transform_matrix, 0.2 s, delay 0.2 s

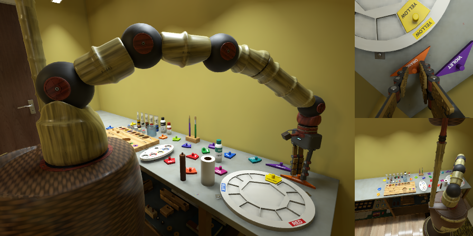R 779 -294 36, -1 0 -100, 48 88 0, 24. Base. Camera 18 -541 446, 54 80 -25, 82 -56 -3
matrix: -0.877 0.481 -0.006 0.779 0.481 0.877 0.001 -0.294 0.005 -0.002 -1.000 0.036; gripper: 0.024
base: 0.000 0.000 0.000

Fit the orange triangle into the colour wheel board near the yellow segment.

matrix: -0.877 0.481 -0.008 0.779 0.481 0.877 0.001 -0.294 0.008 -0.003 -1.000 0.031; gripper: 0.000
